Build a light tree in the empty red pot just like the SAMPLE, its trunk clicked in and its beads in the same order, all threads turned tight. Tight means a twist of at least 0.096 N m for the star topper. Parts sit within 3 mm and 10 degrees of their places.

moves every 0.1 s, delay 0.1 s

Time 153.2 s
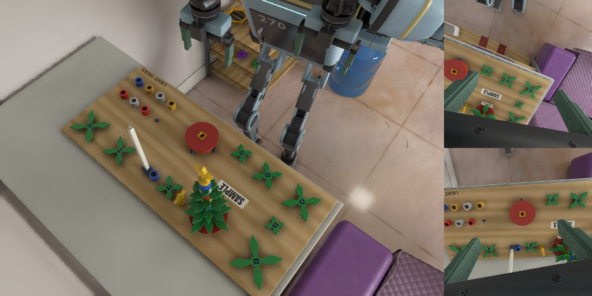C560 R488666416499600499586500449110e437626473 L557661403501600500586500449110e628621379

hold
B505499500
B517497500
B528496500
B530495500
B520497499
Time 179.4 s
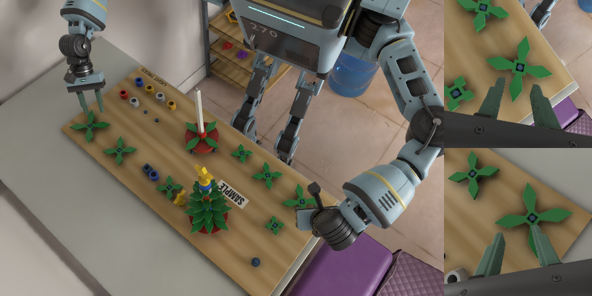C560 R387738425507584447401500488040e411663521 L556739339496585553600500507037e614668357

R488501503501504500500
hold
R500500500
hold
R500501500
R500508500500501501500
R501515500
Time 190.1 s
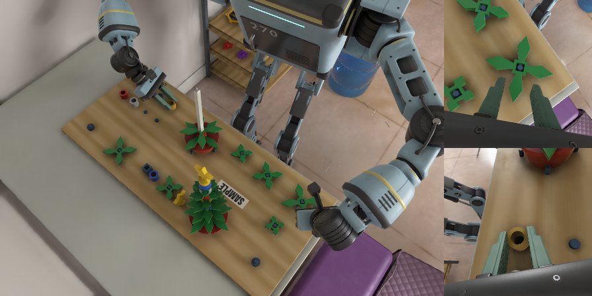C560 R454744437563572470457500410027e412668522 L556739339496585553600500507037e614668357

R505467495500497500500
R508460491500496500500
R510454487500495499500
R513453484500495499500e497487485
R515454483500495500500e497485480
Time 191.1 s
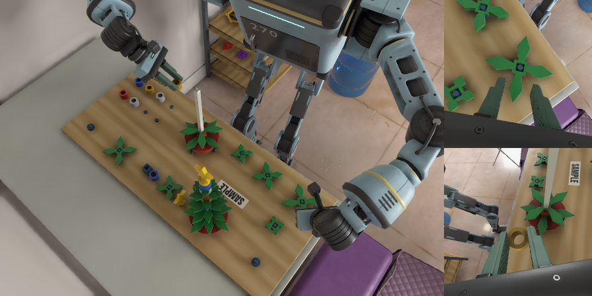C560 R466699423567572481472501404027e410655507 L556739339496585553600500507037e614668357

R516456480499495500500e503480473
R515458482499495500500e505479473
R514461484500496499500e506480475
R511471488500497499500
R507478491
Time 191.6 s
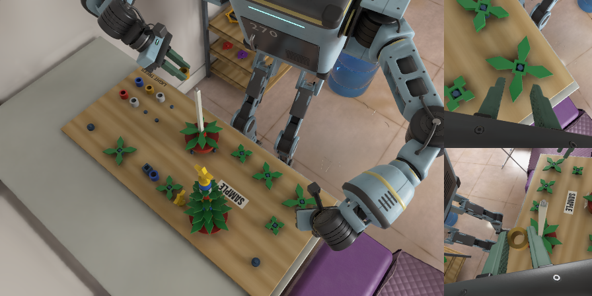C560 R474677414568572487480501402027e413645494 L556739339496585553600500507037e614668357

R503490496500499500500
hold
hold
hold
hold
R504501494 L500508500
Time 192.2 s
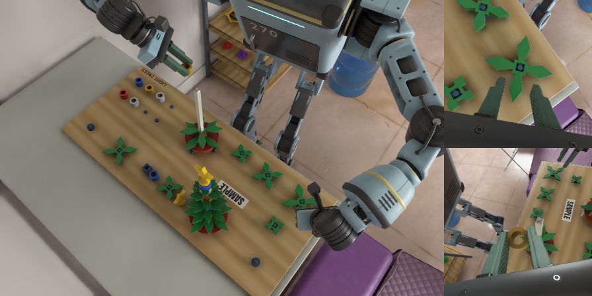C560 R475673412569572487482500402027e413644492 L556739339496585553600500507037e614668357

R508502487 L500517501
R511502482 L500521501
R512502480 L500518500
R511502482 L500512500
R508502486 L500506500
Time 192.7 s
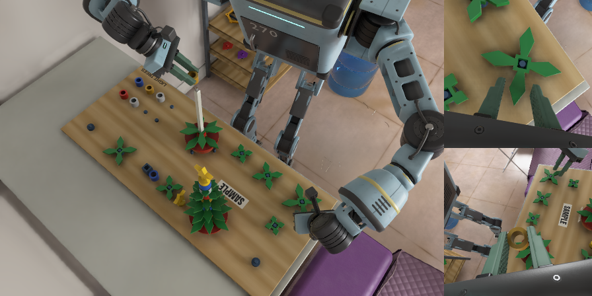C560 R480674403569572488482501402027e415643482 L556748339496585553600500507037e612672357

R504506492
R501511497e500501499 L500500500500500500474
R500515500
R500516501
R500522501
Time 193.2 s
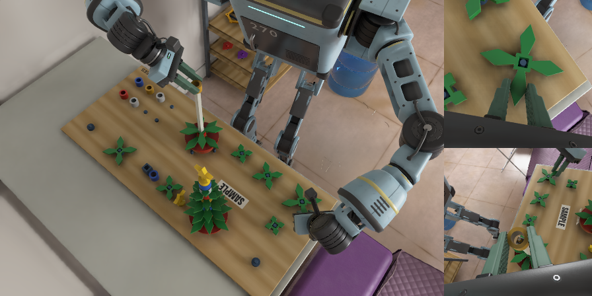C560 R482681401569572487482500402027e416644480 L556748339496585553600500507022e612673357

R500528500 L499498500
R500538500 L499491500e502492500
R499545500 L498481501500499500500e504487499
R499548501 L492473506500496500500e507485500
R500549501 L484467511500493500500e507484500
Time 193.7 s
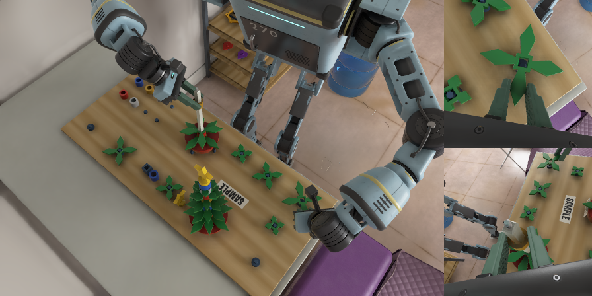C560 R481703401569571487482500402027e414654480 L554739341494585552599500511022e614668357

R500548500 L476461514500491500500e505482500
R500547501 L472459517501490500500e502482500
R500538501 L469457519501489500500e501480501
R500530501 L468457520500488501500
R500521501 L467459520500488501500
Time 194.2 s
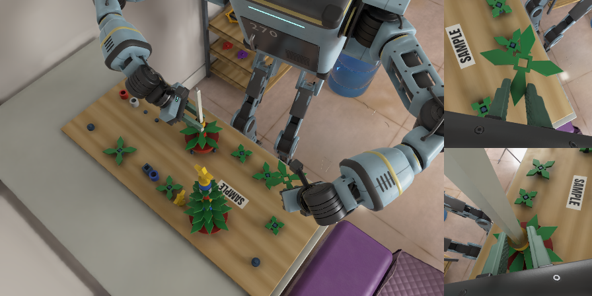C560 R481723401569571487481500402027e414664478 L540720349485585550596500529022e615658357

R500513501501500501516 L467460520501489500500
R500506501 L466461521501489500500
R500502501 L465463521500489500500e487479501
L464463522500489501500e485478501
R499498500 L464465522501488501500e483480502
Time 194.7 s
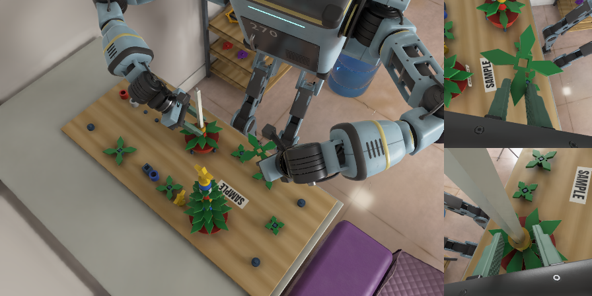C560 R481727402568572487481501402043e415665477 L520697362474585545587500550022e609648358

R494491500 L463466522501488500500e480480503
R486484498500502500500 L462467523500489500500e477479504
R473485490500507500500 L461469525500489500500e477478506
R462490480499512500500e497494507 L460471526500489501500e474479506
R458501471500515500500e500500499 L460478525501489501500e472481508
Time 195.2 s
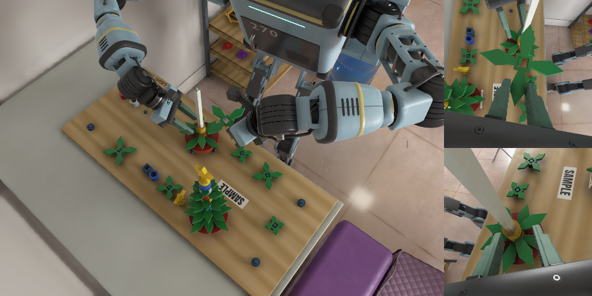C560 R471721397567572481472500404043e413663480 L501682373466585540576500565022e596637360

R459509463500516500500e503505491 L461482523501489501500
R462518460500516500500e506511483 L469492518500492500500
R464522459500516501500 L478496513500495500500
R468526461500516501500 L489500507500497501500
R473529465500515500500
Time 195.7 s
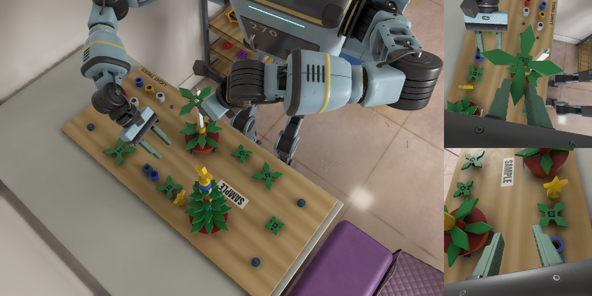C560 R450730377558572463446501416043e417668472 L487677382461585535566500575022e585630364

R480525473499512500500
R488519482499508501500
R494510491500505501500
L500500500
hold
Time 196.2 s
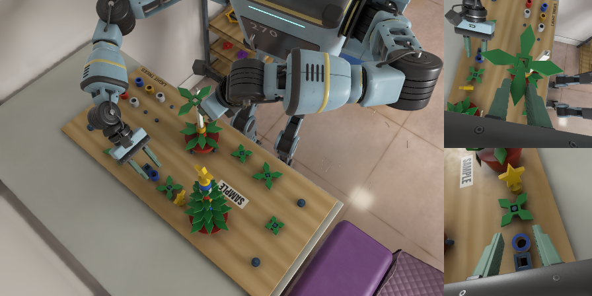C560 R444738369553572455435500424043e420674467 L487677382460585535566501575022e586631364

hold
R501508500 L500501508500500499500
R501515500499500500500 L500501516
R502518500 L500502523499501499500
R501516500 L501502526499501498500
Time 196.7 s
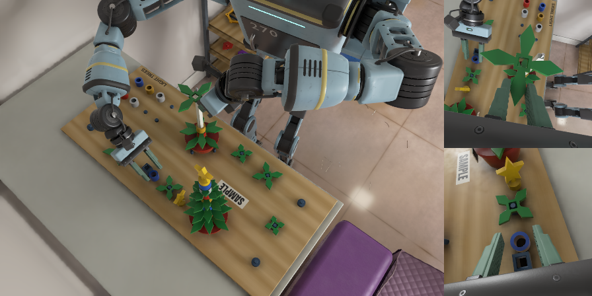C560 R445743369553572454435500424043e421677466 L487678388461585535567500575022e585629365

R501512500 L501502524
R500506500 L500503518
L500507510
R499501500500500500473 L500512504
L500516500
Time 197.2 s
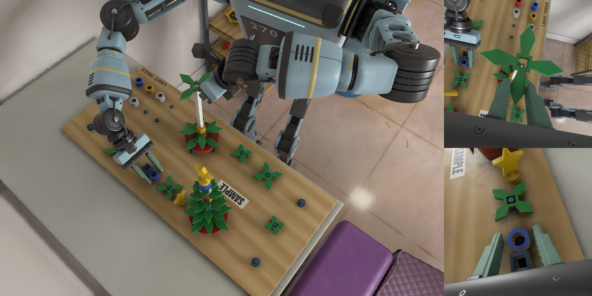C560 R445746369553572454435500424039e421679466 L487681396463586534567500574022e583628365

R500500500 L500518499
L500525499
R500498500 L500534500499500500500e496510497
R500491500 L500544500e494514496
R501482501500499500500 L500549500e492519495
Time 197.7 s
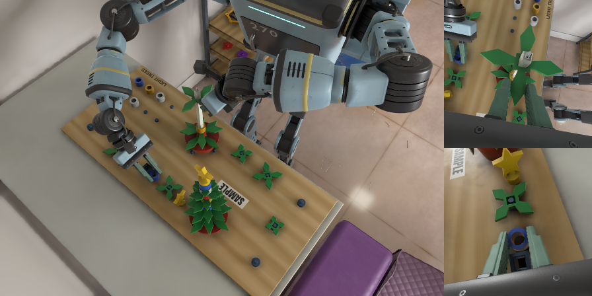C560 R445745369553572454435500424026e421678466 L487697396463587534567500574022e582634363

R503473504500497500500 L500551499e492524494
R507467508500494500500e493477506 L500551499e491524495
R511459513500492500500 L500543500e492521496
R514453516500491500500 L500534500e493516498
R516453519500490500500 L500523499e495511499
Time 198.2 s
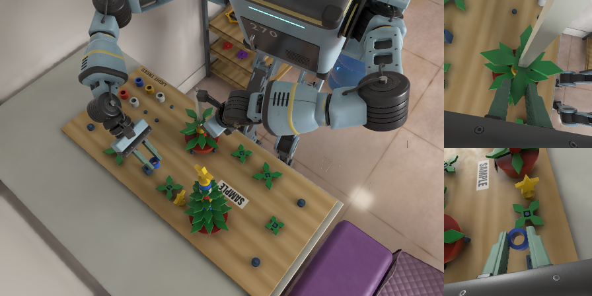C560 R450723375558572461445499417026e417666471 L487723396463586534567500574022e577645361

R517455521501489500500 L500514499500500500516e498507499
R518454522501489499500 L500506499
R518455523500489499500
R518455524500489500500
R519456525500490500500 L501498500
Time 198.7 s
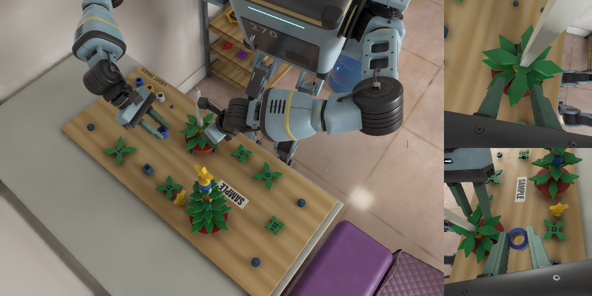C560 R458701386563572472460499408026e415655478 L487725395463586534567500574038e577648361

R520457525500490499500 L505492497
R520457525500489499500e500480509 L510486492500502500500
R519459523501490500500 L521492484500508500497
R517461520500491500500 L531502477500514500500
R512473515501493500500 L537513474501518500500
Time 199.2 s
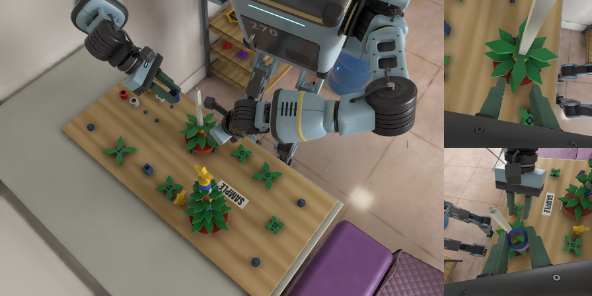C560 R469679399567572484477499403026e415645483 L496722389467586538575500566035e586649358

R508478510500495499500 L537516472501519500500
R504489505 L538519473501519500500
R501497502500499500500 L538518473500519500500e520516497
R500500500e500498500 L538518473500520500500e515514498
L538519473500520500500e513514499
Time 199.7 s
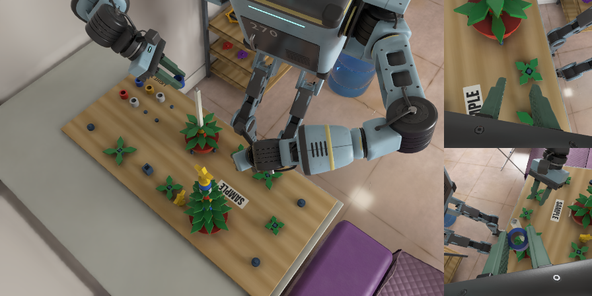C560 R471673402568572487482500402026e415644483 L518732373483585549595499533035e599660356

L537518474500519500500e512511500
L535517476501517500500e509510500
L527512481501514500500e507507501
L519509487500510500500e502505500
L509505493
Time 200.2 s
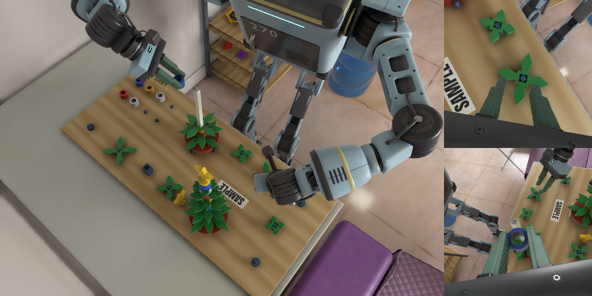C560 R471674401568572487482500402026e415643483 L533739363496585553600500508035e603665356

L503502498
hold
hold
R506500500
R513501500
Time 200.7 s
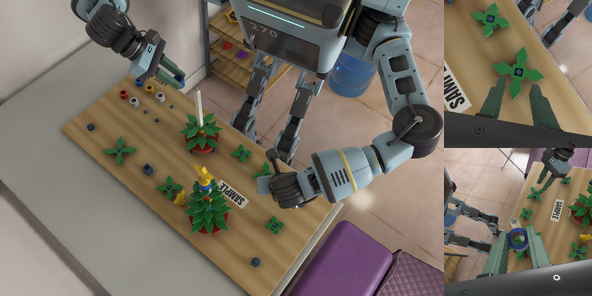C560 R472674401568572487482500402026e415643483 L533739363496585553600500508035e603665356

R519502500
R521501499
R519501500
R515502500
R508507500
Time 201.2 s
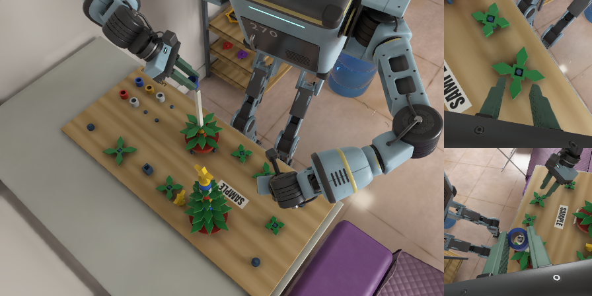C560 R481675401568572487482500402026e416642480 L533739363496585553600500508035e603665356

R503512500
R500515500e499504500
R499517500e499503501
R500524500
R500533500
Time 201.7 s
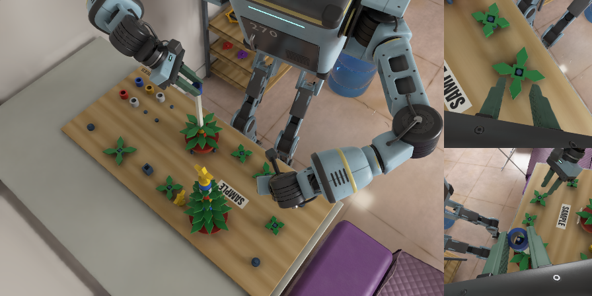C560 R482683401568572487482500402026e415645480 L533739363496585553600500508035e603665356

R500542500
R499548500
R499551500e498519498
R500549501
R501542500
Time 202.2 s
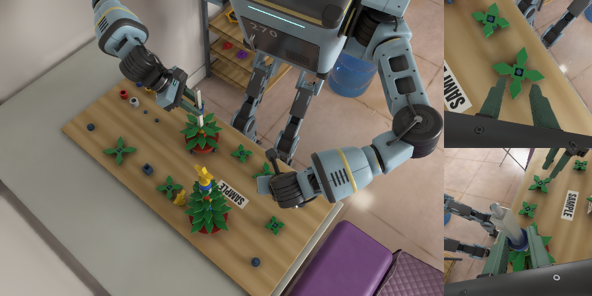C560 R482708401568572487482500402026e414656479 L533739363496585553600500508035e603665356

R500534500
R500522500
R500513500500500500517
R500506500
hold
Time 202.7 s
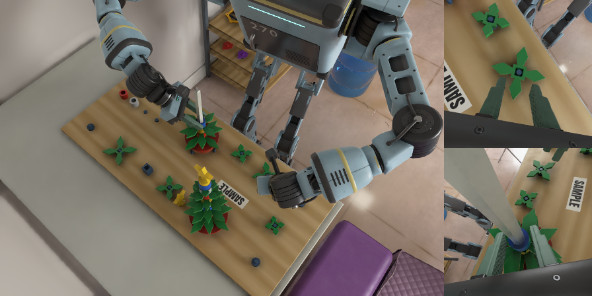C560 R482719401568572487482500402043e414662477 L533739363496585553600500508035e603665356

hold
R499499500
R494492501500501500500
R488486501500503501494
R480489501500508502500
R472496500501514502500
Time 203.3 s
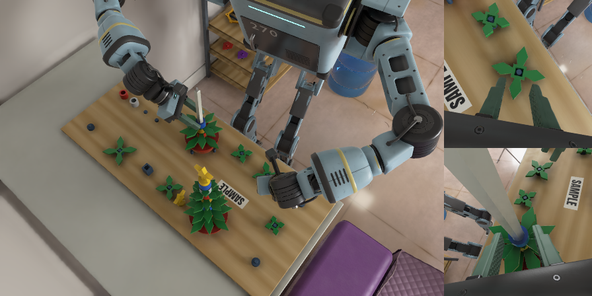C560 R479716401567572485479499402037e413660481 L533739363496585553600500508035e603665356

R468503499501518502500e495493521
R467507498501519502500
R467510497502518503500
R467512497502519503500
R467513498502519503500
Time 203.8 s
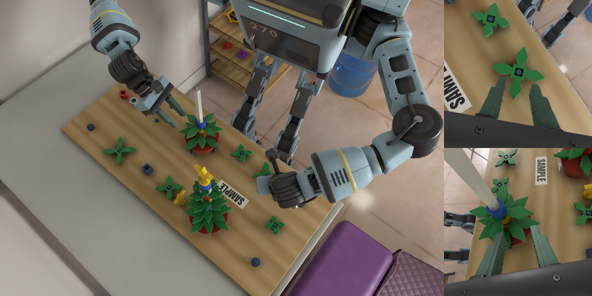C560 R461718401556576467449500414037e411658492 L533739363496585553600500508035e603665356

R467513499502519503500
R467513498502519502500
R467514498502519502500
R467514499502519502500e500494506
R467513499503519502500e500492505
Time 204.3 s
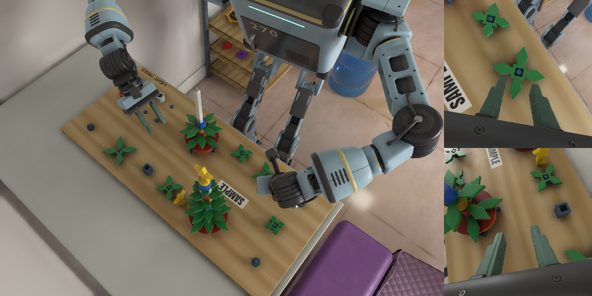C560 R443726400538579452422500438037e410657499 L533739363496585553600500508035e603665356

R467513499503519502500
R467515500503518502500e499504505
R467513500503518502500e499506505
R467514501503519501500
R468511500503519501500e500505501
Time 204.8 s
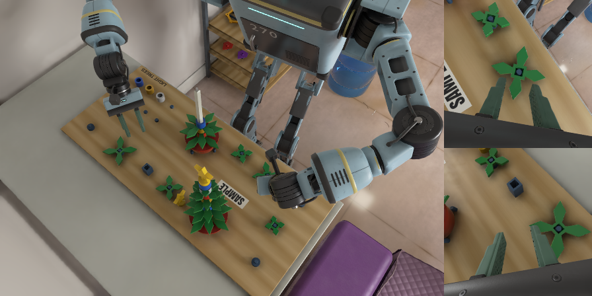C560 R426733400519583447405500468037e410657500 L533739363496585553600500508035e604666356

R471513501503517501500e500506499
R476510501502513501500e500504499
R484508501501509501500
R492502500
hold
